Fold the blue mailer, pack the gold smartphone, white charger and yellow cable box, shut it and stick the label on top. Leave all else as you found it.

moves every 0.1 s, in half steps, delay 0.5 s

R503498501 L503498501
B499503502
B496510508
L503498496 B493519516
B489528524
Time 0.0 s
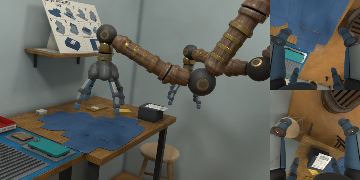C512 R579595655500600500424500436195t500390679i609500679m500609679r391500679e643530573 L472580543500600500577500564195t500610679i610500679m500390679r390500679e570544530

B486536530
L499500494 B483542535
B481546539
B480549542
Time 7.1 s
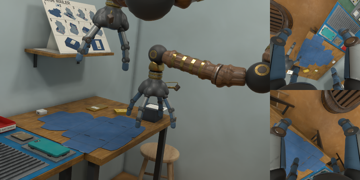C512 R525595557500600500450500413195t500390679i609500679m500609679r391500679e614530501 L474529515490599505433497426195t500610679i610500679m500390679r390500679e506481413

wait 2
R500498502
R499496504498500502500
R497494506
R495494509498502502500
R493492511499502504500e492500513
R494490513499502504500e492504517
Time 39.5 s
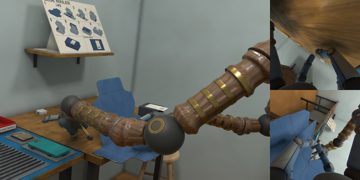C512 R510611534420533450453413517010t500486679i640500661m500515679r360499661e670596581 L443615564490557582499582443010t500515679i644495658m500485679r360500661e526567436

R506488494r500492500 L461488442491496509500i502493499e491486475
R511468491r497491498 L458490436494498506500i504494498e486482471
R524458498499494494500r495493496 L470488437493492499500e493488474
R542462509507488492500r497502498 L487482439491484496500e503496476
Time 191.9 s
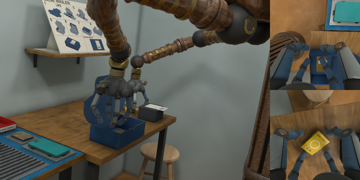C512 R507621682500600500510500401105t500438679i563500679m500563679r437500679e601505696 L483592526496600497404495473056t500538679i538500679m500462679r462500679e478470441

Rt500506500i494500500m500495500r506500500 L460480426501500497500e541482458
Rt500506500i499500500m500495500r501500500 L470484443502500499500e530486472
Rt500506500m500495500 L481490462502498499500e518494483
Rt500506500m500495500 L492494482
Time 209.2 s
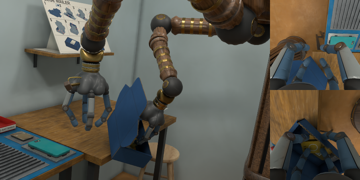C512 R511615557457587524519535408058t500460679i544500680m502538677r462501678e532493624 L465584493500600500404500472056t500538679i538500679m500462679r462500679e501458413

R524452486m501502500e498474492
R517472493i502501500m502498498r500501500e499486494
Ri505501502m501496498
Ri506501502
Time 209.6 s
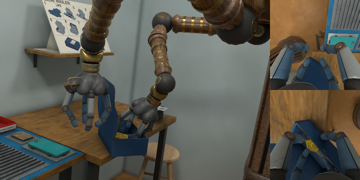C512 R505612560457587524518534408054t500460679i540499679m498534677r460499679e533490627 L465585493500600500404500472056t500538679i538500679m500462679r462500679e501458413

hold
hold
R504496500
R504490500
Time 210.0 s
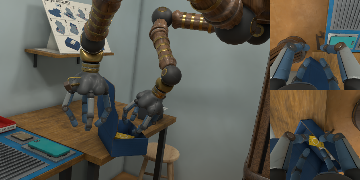C512 R509603558456586525517535408062t500460679i533499677m499542680r460500679e533484626 L465584493500600500404500472056t500538679i538500679m500462679r462500679e501458412

R503484501
R503480501
R501476502
R501470502
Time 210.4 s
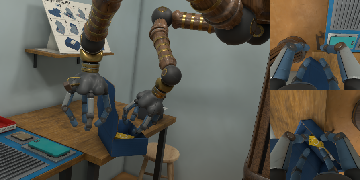C512 R509604558457587525517535408060t500460679i539500679m500540679r460500679e533484626 L465584493500600500404500472056t500538679i538500679m500462679r462500679e501458413

R503466501
R504464502e503472498
R503470501
R502478499
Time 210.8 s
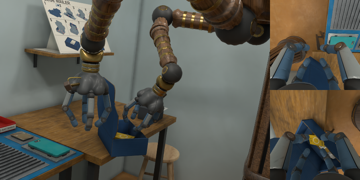C512 R509601557457587525517535408060t500460679i539500679m500540679r460500679e533482626 L465584493500600500404500472056t500538679i538500679m500462679r462500679e501458413

R503490501
hold
hold
hold
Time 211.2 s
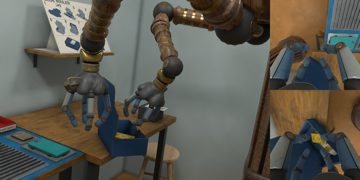C512 R509594558456586525517535408060t500460679i539500679m500540679r460500679e534477628 L465584493500600500404500472056t500538679i538500679m500462679r462500679e501458413

B497501500
R503498501 B487505500
B473511500
B461516500
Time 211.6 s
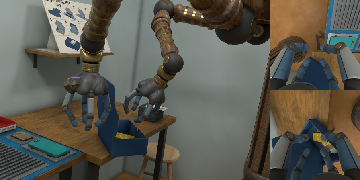C512 R509591558457587525517535408060t500460679i539500679m500540679r460500679e534475628 L465584493500600500404500472056t500538679i538500679m500462679r462500679e501458413

B452520500
B447522501
B446522500
B450520500
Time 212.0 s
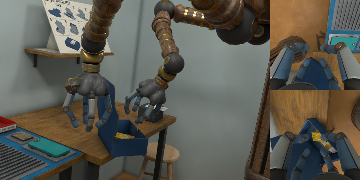C512 R511592556457587525517535408060t500460679i539500679m500540679r460500679e536475626 L467585491500600500404500472056t500538679i538500679m500462679r462500679e503458411

B458517500
B468513500
B481508500
hold
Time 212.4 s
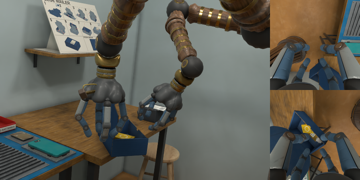C512 R526591535456586525517535408060t500460679i539500679m500540679r460500679e548475608 L482584470500600500404500472056t500538679i538500679m500462679r462500679e516457393

hold
hold
hold
hold
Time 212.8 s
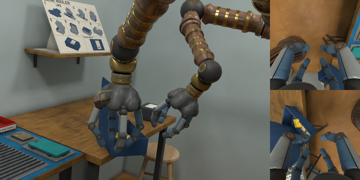C512 R537591521456586525517536408060t500460679i539500679m500540679r460500679e561475593 L493584456500600501404500472056t500538679i538500679m500462679r462500679e528458377

hold
hold
hold
hold
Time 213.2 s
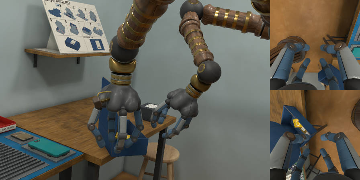C512 R537592522457587525517535408060t500460679i539500679m500540679r460500679e562475591 L492585457500600500404500472056t500538679i538500679m500462679r462500679e529458376

hold
R504500507500494500500 L509502511504494500500
R504502516500486500500 L516506523509486500500
R505506529500476500500 L523512540513478499500
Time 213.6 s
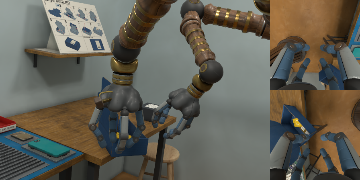C512 R538591520456586525517535408060t500460679i539500679m500540679r460500679e562475591 L493584456500600500404500472056t500538679i538500679m500462679r462500679e530458375

R506510538500470500500 L526516554518472499500
R507512542500466500500e526480554 L530518561521470500500e495544491
R507512542498464501500e530478554 L532518560521468500500
R506510543498466501500 L531520558521468500500
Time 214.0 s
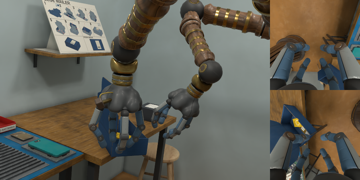C512 R537591522456587524520535409060t500460679i539500679m500540679r460500679e563474592 L494585458500600503405501469056t500538679i538500679m500462679r462500679e529459375

R507510542500466500500 L531520558521470497500
R506510543500466500500e543498568 L531520558521470497500
R506512543500466500500e552512583 L531520558521468500500
R507512544500466500500e558516587 L532520560521468500500
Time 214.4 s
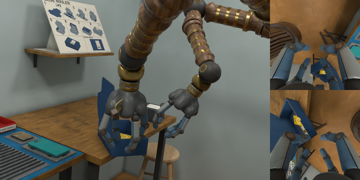C512 R538594529452586513541536416060t500460679i539500679m500540679r460500679e567471602 L499589470499599516414507450056t500538679i538500679m500462679r462500679e529466373

R504510544500466500500e557512573 L533520562521468500500
R503512542498466501500e553500557 L532520560521468500500
R502516536498468501500e545500548 L530522557521470500500
R498526524500478500500e532528537 L523530549516476500500
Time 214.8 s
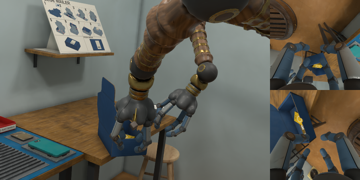C512 R539597538450587500562536430060t500460679i539500679m500540679r460500679e575468615 L505594483495595530428518432056t500538679i538500679m500462679r462500679e529480371

R491538512500488500500 L514538541509484500500
R487548501 L503548530504492500500
R483548494 L497552523503498501500
R482542492 L496546521
